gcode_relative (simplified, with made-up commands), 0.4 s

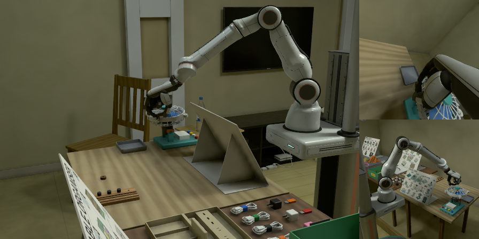R 667 -303 173, 7 -5 -100, 76 -64 8, 1, tips 26 50 154, 26 80 156, 9 64 89, -14 61 80, -31 60 73. Base. Camera 1097 1403 631, -29 -92 -26, -95 31 -1

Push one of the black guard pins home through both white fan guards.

G91 G1 X0.0 Y0.5 Z4.0 A0.0 B0.0 C0.0 S0.0
